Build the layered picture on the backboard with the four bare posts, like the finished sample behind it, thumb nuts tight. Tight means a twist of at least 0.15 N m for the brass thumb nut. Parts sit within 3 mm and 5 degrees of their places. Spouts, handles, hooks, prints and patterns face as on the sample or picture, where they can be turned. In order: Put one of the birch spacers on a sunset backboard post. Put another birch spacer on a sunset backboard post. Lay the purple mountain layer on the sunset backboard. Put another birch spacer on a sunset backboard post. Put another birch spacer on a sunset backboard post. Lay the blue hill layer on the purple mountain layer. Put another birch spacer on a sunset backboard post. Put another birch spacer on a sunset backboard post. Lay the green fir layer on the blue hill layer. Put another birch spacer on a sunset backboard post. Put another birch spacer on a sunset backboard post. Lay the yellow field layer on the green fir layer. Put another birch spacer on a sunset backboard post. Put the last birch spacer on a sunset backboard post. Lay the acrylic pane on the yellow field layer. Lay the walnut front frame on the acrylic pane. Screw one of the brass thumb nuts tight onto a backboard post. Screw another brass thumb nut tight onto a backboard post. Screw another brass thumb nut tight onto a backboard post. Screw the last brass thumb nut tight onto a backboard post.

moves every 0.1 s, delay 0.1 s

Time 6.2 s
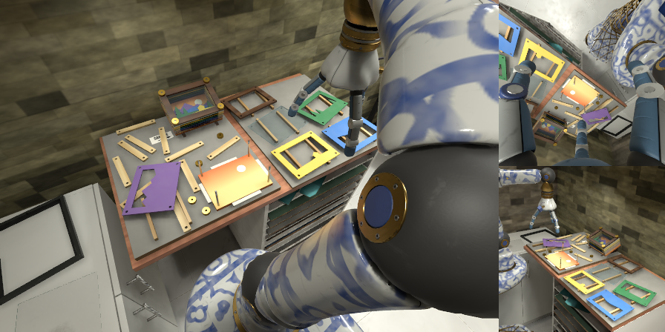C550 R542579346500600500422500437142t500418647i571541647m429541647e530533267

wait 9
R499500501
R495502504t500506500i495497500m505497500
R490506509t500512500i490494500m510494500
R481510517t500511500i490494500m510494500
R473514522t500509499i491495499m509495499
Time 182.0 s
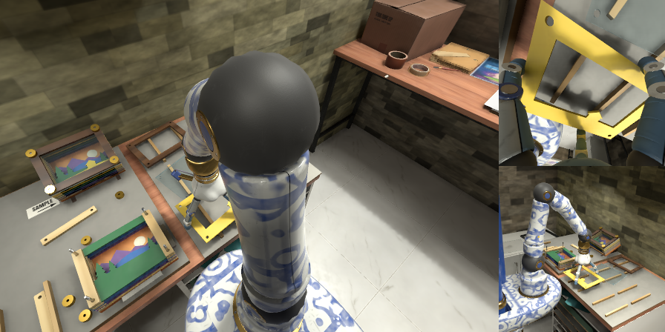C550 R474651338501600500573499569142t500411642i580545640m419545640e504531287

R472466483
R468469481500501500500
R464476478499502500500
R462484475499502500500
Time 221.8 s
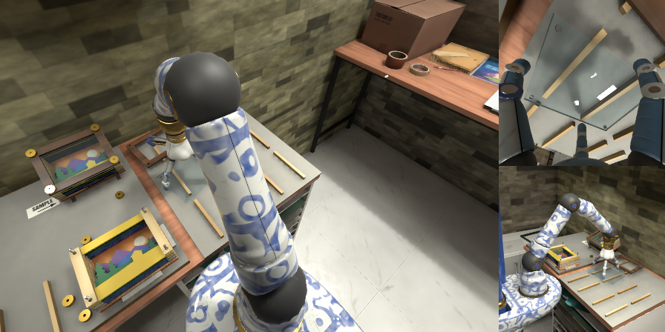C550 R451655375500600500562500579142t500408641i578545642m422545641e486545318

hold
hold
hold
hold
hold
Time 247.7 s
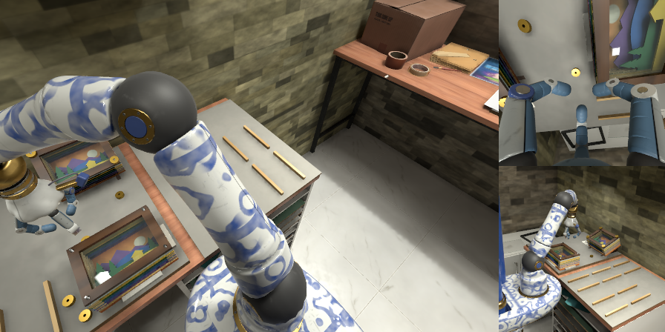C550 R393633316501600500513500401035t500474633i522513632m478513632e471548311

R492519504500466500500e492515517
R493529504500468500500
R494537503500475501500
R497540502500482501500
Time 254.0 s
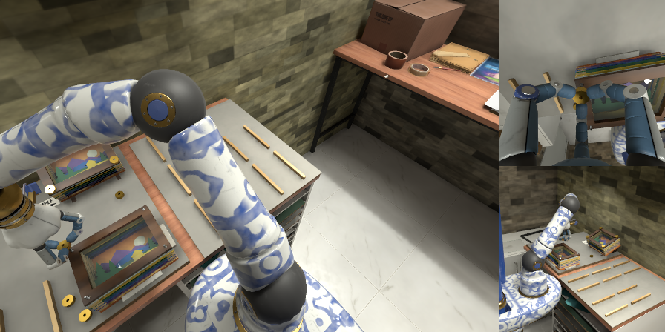C550 R397637303501600500600499497019t500481632i515508632m485508631e473551318

R500510500
R500507500
R500505500
R500503500
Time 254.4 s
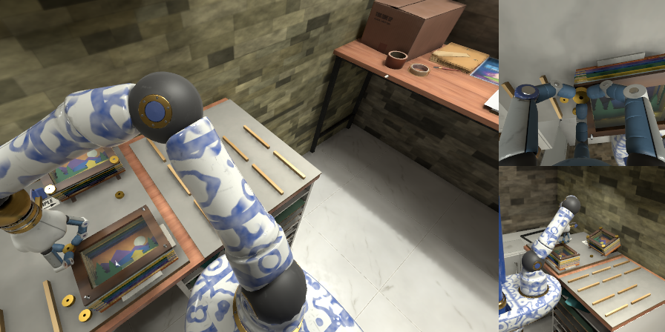C550 R397641303501600500600499497019t500481632i515508632m485508632e472552319

hold
R500501500
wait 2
R500501500500513500500
R500501500500527500500
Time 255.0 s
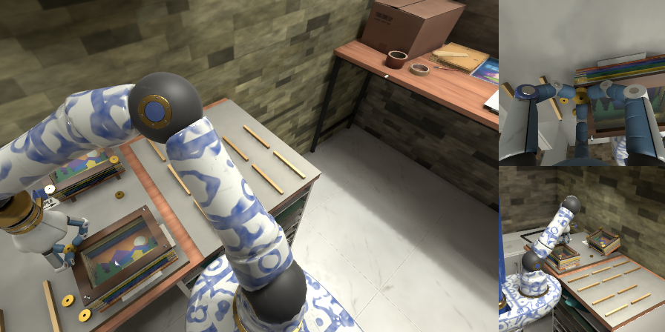C550 R397641303500600500599500489019t500481632i515508631m485508631e472552319

R500501500500540500500
R500500500500550500500
R500500500500554500500
R500501501500555500500
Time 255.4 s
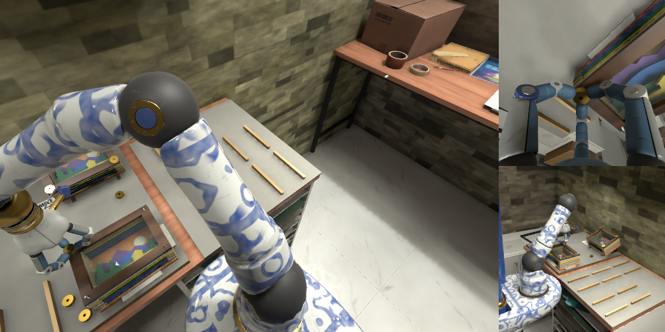C550 R397641303500600500568500427019t500481632i515508631m485508631e472548313

R500500501500554500500
R500500501500554500500
R500501500500554500500
R500501500500555500500
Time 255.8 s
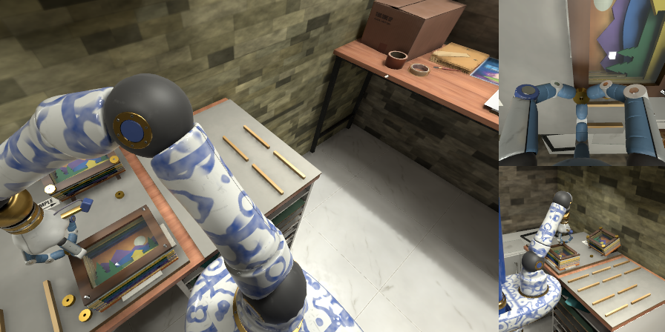C550 R397641303500600500492500400019t500482632i515508631m485509631e471545306

R500500500500554500500
R501500501500554500500
R501500501500555500500
R501500500500554500500
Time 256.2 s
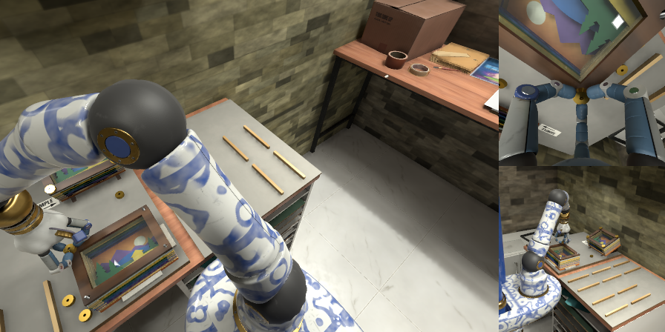C550 R397641304500600500420500440019t500482632i515508631m485509631e471544300

R501500500500553500500
R501500500500554500500
R501500500500555500500
R501500500500554500500
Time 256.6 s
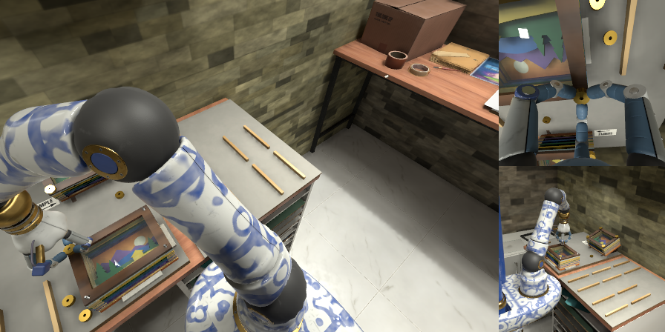C550 R397641304501600501402500518019t500482632i515508632m485509631e470543295

R501501500500554500500
R501500500500554500500
R501500500500555500500
R501500499500554500500
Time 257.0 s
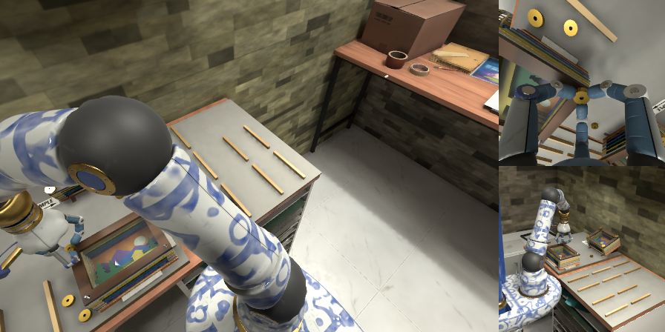C550 R397641304501600500447500585019t500482632i515508632m485509631e469543291

R501500499500554501500
R500500499500554501500
R500500499500554500500
R500500499500554500500
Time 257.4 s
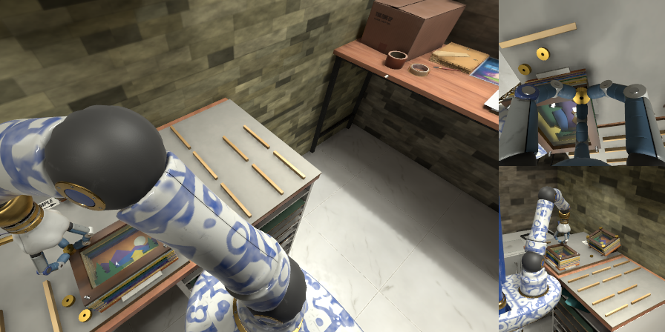C550 R397641304501600500528500596019t500482632i515508632m485509631e468543287

R500500499500554500500
R500500499500554500500
R500500500500554500500
R500500500500552500500
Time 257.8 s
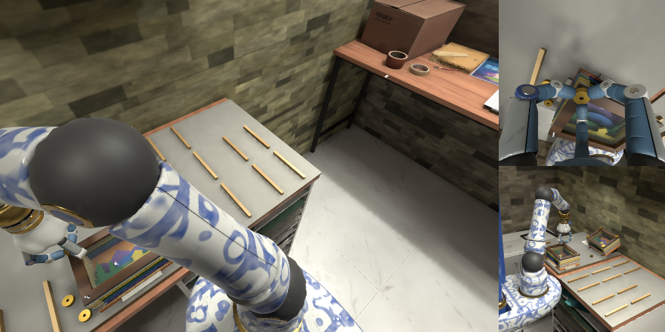C550 R397641304500600500590500544019t500482632i515508632m485509631e467543283

R500500500500544499500
R500500500500533499500
R500500500500517500500
R500500500500505500500
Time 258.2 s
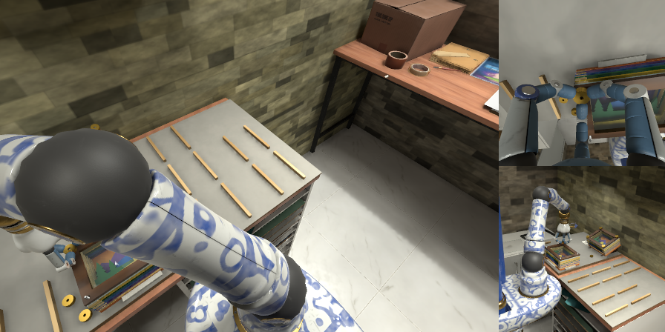C550 R397641304500600500600500496019t500482632i515508632m485509631e466543281

hold
hold
Rt500502499i497498498m502498498
R500499500500498500500t500499500i499500500m501500500
R500499500500487500500i501500500m499500500
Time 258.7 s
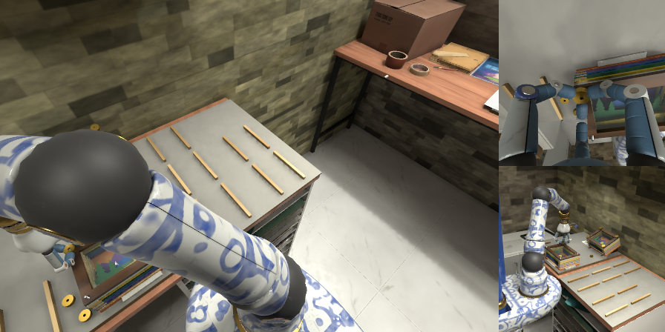C550 R397641304501600500600499495020t500481632i515508632m485509631e466543281

R500499500500473500500t500498500i501501500m499501500
R500499500500460500500t500498500i502501500m498501500
R500499500500450501500t500497500i503501500m498502500
R500499500500446501500m498502500
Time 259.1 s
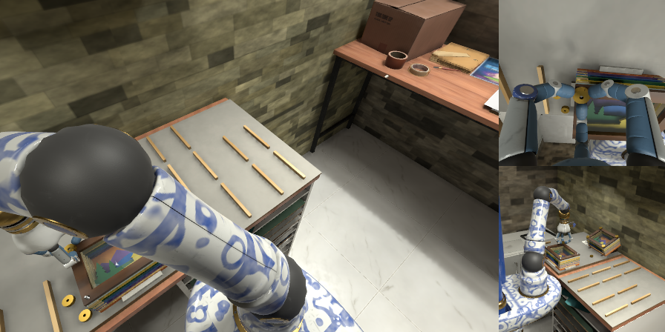C550 R397641304501600500591499542024t500479632i517510632m483510632e467543283

R500500500500445500500i503501500m498501500
R500500500500446500500t500499500m498501500
R500500500500447500500i501501500
R500499500500446501500
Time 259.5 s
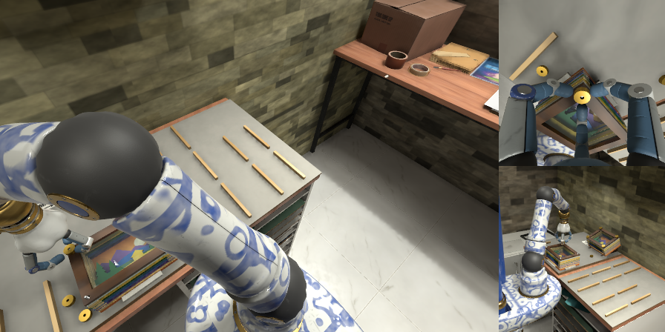C550 R397641303500600500530500595029t500477632i520511632m481511632e468542287

R500499500499446500500i500501500
R501499500500446500500
R500500500500446500500
R500500500500446500500
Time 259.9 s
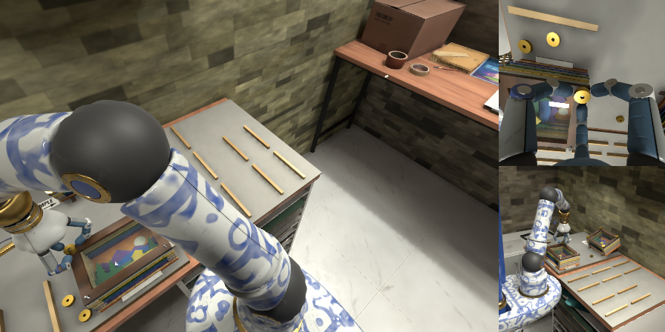C550 R397641303500600500449500586030t500477632i520512632m480512632e469542291

R500500501499445500500
R500499500499446500500
R500499500500446500500e502502513
R500500500500447500500
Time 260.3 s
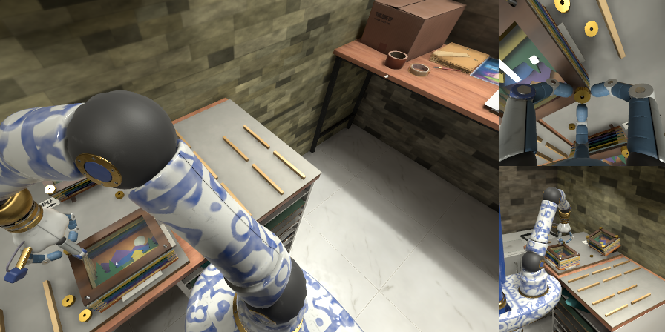C550 R397641303501600499402501520030t500476632i520512632m480512632e470543296

R500500500500446500500
R500500500500445500500
R500499500500446500500
R500499500499446500500
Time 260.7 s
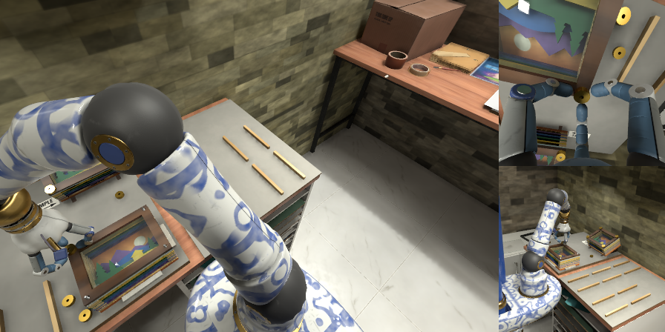C550 R397641304501600500419501441030t500476632i520512632m480512632e471544301

R500500500499445500500
R500500500500446501500
R500500500500446501500
R501500500500446500500
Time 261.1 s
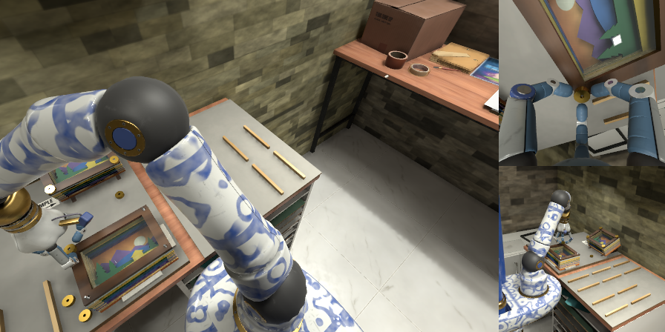C550 R397641303501600500489500401030t500476632i520512632m480512632e471546307

R500500500500446500500
R500499500500445500500
R500499500500446500500
R500500500500446500500
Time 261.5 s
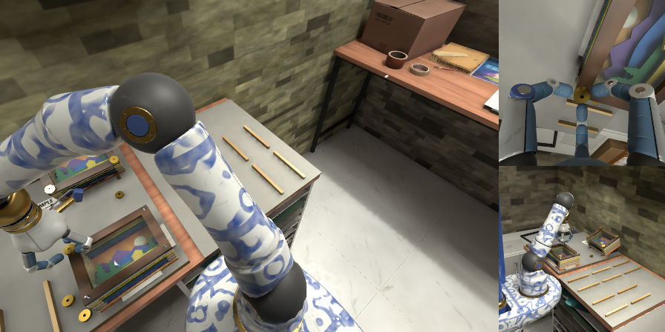C550 R397640304501600500567499426030t500476632i520512632m480512632e472548313

R500500500500448500500t500503500i498499500m502499500
R501500500499456500500t500505500i496498500m504498500
R501500500499467500500
R500501500500482500500t500504500i496498500m504498500
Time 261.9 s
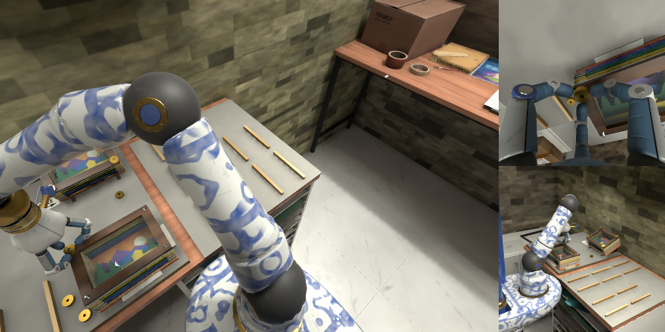C550 R397641304501600500599499488025t500480632i518511632m482510632e472551318

R500501500500496500500t500498500i496498500m504498500
R500501499500512500500i496498500m499500500
R500501500500527500500t500500499i499499499m501499500
R500500500500540500500t500503499i496498497m503497498
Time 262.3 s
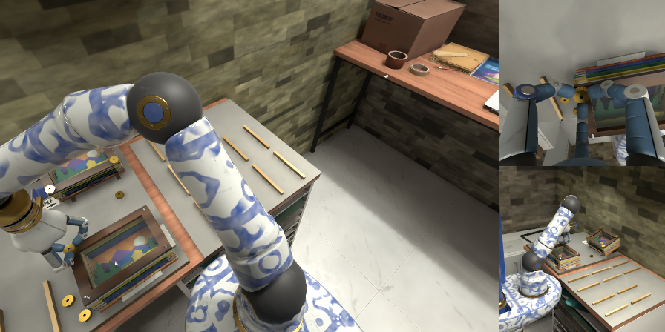C550 R397641303501600500599499485022t500479632i516509633m484510632e472551317

R500500499500549500500t500506498i494497495m507496496
R500500500501554500500i493497496m507496496
R500500500501554500500
R500500500500554500500
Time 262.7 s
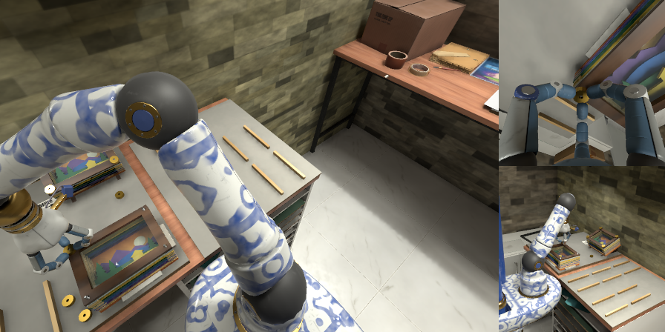C550 R397641303501600500561500421019t500482632i515508631m485510632e472547310

R500500500500554500500
R500500501500554500500t500504498
R500500501500553499500
R500500501500554499500
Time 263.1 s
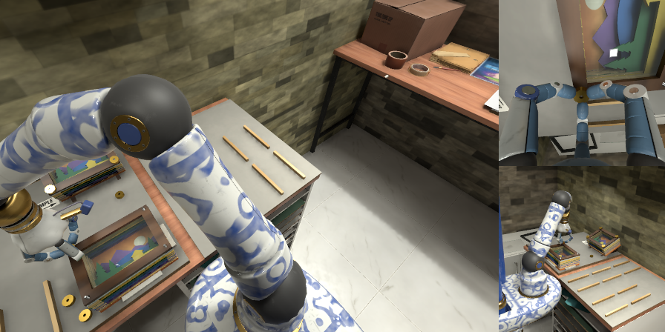C550 R397641304500600500483500401019t500482632i515508632m485510632e471545304

R500500500500554500500
R500500500500554500500
R500500501500555500500
R501500501500555500500
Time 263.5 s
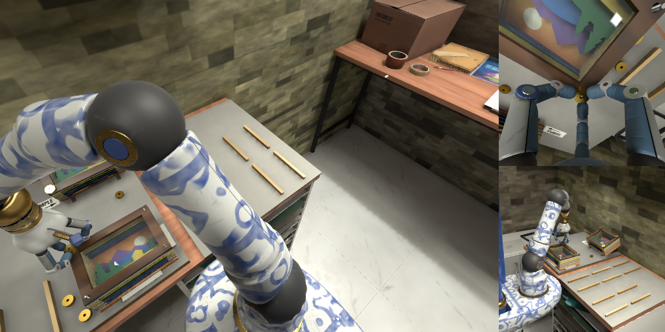C550 R397641303501600499415500447019t500482632i515508632m485510632e470544299

R501500501500553500500
R501500500500554499500
R501500500500554499500m506495496
R501500500500554500500
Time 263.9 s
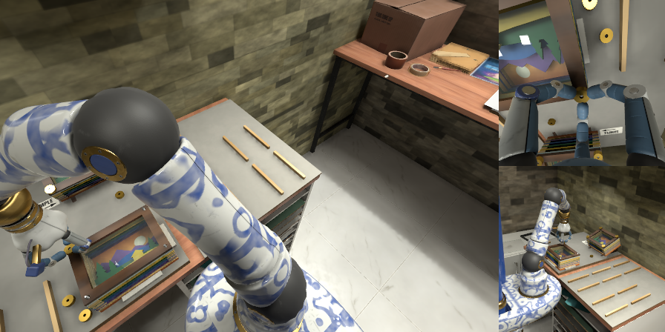C550 R397641304501600500404501527019t500482632i515508632m485510632e470543294

R501500500500554500500
R501500500500554500500
R501500500500554500500m505495496
R501500500500553500500
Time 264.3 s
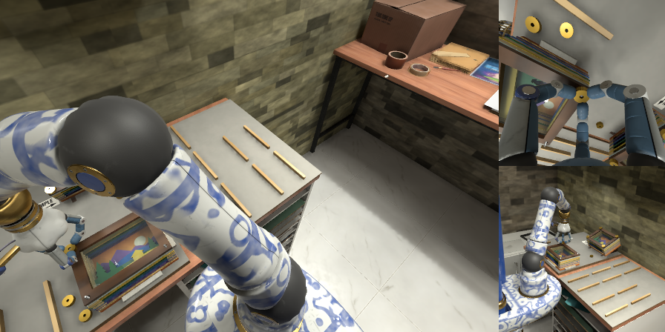C550 R397641304500600500455500589019t500482632i515508632m485510632e469542290

R501500499500554500500
R501500499500554500500
R501500499500555499500
R501500499500554499500
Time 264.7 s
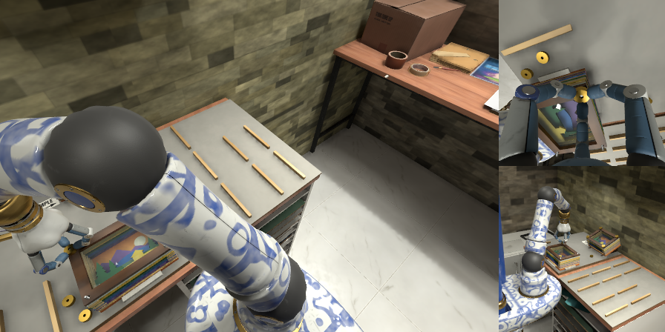C550 R397641304500600500536500593019t500482632i515508632m485510632e468542286

R501500499500554500500
R501500499500554500500
R500500500500552499500
R500500500501544499500
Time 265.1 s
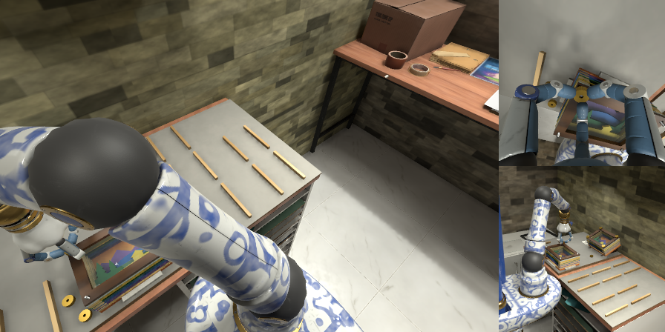C550 R397641304500600499593500537019t500482632i515508632m485509632e467543282

R500500500501532500500
R500500500500517500500
R500500500500506500500
Rt500502498i497499499m504497498
